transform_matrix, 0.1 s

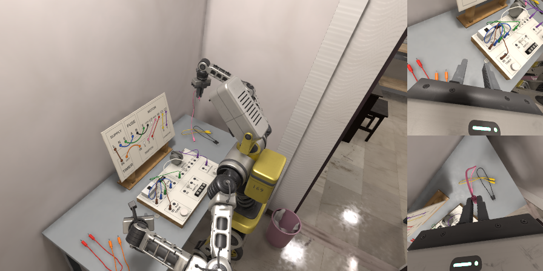R 510 -402 1150, 4 -1 -100, -48 -87 -1, 10. L 309 398 1017, 48 -58 -66, -77 -64 0, 36. Base. Camera -111 828 1960, 31 -71 -63, -86 -49 12
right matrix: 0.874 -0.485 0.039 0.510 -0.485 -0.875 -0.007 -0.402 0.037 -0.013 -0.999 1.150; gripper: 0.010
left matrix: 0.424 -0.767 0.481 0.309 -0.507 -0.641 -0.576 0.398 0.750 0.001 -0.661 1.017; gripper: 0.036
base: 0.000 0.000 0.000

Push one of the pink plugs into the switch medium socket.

right matrix: 0.921 -0.348 0.173 0.513 -0.345 -0.937 -0.052 -0.413 0.181 -0.012 -0.983 1.193; gripper: 0.000
left matrix: 0.424 -0.767 0.481 0.309 -0.507 -0.642 -0.576 0.398 0.750 0.000 -0.661 1.017
